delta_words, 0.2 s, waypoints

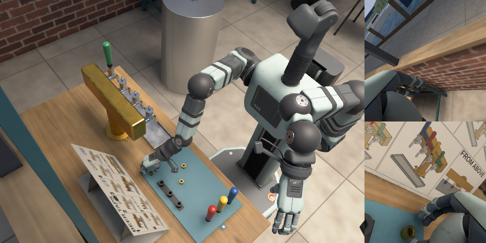R -59 1205 588, 0 100 -1, -99 0 -12, 30, tips 13 18 104, 20 61 106, 5 61 105, -8 34 55. L 271 695 245, -1 100 0, 8 0 100, 81, tips 13 10 103, 18 -89 104, 3 -89 105, -11 -90 102. Base. Camera 1237, 5 81 58, 100 -7 0

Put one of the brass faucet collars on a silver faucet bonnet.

R down 9 open 1t500500501i500500500m500500500r500500500 L right 0 B500500500
